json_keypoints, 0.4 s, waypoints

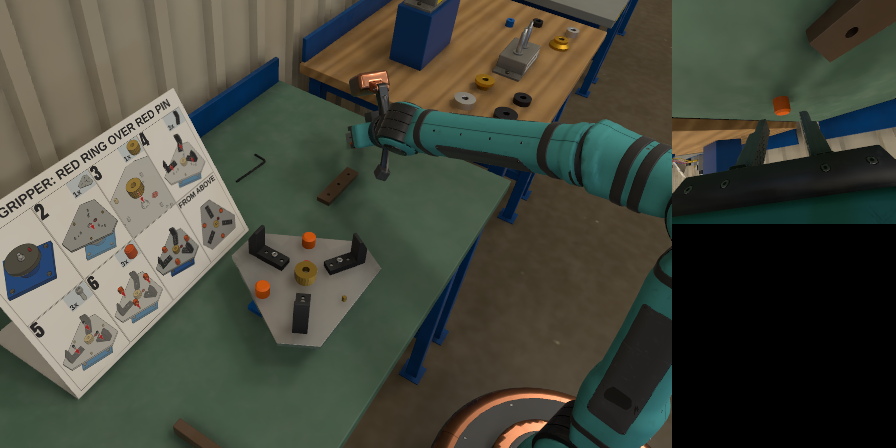R 790 19 44, 74 -19 -64, 24 97 0, 42. Base. Camera 4 715 832, 54 -45 -72, -57 -82 8
{"arm": {"points": [700.8, 41.1, 121.1, 782.6, -11.2, 44.2, 797.6, 48.6, 44.1]}, "base": [0.0, 0.0, 0.000]}

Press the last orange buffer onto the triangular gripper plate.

{"arm": {"points": [719.5, 35.8, 95.1, 801.4, -16.4, 18.2, 816.3, 43.3, 18.2]}, "base": [-0.1, -0.2, 0.000]}
